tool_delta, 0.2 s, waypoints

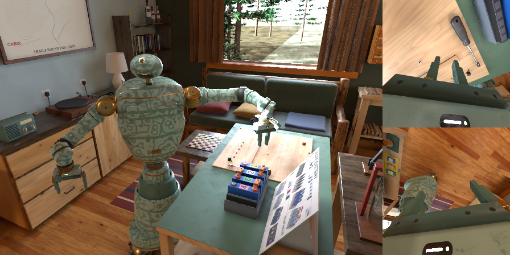R -580 753 985, -3 100 9, -97 0 -25, 110. L 371 647 1208, 1 100 0, -96 1 -28, 30. Base. Camera 802, -1 41 91, 100 2 0

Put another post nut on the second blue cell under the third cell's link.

R500500500500500500500 L443469512499498464500 B500500500
